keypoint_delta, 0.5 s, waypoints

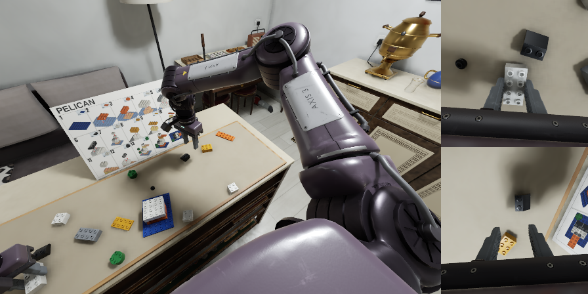R -123 489 476, 0 100 0, -82 0 57, 44. L -497 550 39, 0 100 0, 72 0 70, 31. Base. Camera 583, 0 73 68, 100 0 0

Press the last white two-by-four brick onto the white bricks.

R500500500500500500500500500 L549446528480500473516500526 B500500500
